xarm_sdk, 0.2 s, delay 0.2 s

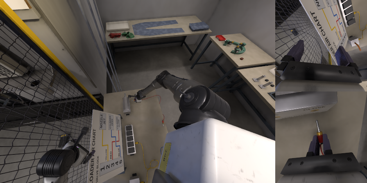R 372 -458 60, 33 2 -94, 53 -83 17, 14. L 434 68 466, 11 -15 -98, -98 14 -13, 94. Base. Camera 186 -61 1024, 19 -46 -87, -92 -39 0
right.set_servo_cartesian([372.2, -457.9, 59.7, 169.9, -16.4, 35.7])
right.set_gripper_position(124)
left.set_servo_cartesian([433.8, 67.9, 466.4, -172.4, -7.6, -98.9])
left.set_gripper_position(850)
base.move(0.0, 0.0, 0.0)

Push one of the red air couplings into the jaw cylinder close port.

right.set_servo_cartesian([381.2, -452.5, 55.9, 169.6, -16.6, 34.9])
right.set_gripper_position(0)
left.set_servo_cartesian([433.6, 68.0, 466.4, -172.4, -7.6, -98.9])
base.move(0.0, 0.1, 0.0)
